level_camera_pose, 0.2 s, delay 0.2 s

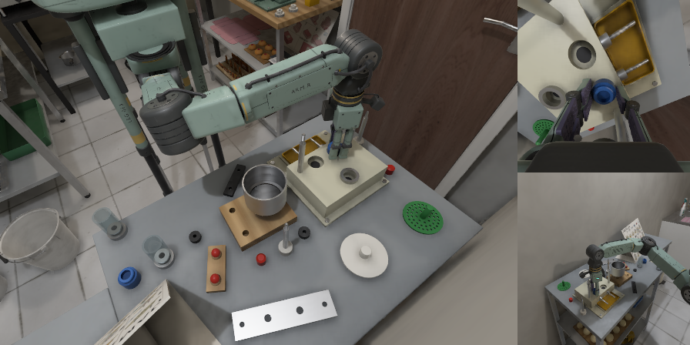R 168 528 496, 1 100 0, -7 0 100, 40. Base. Camera 609, -4 78 62, 100 6 0
R542632374501600500493500600040 B500500500

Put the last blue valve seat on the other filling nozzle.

R542632374501600500493500600050
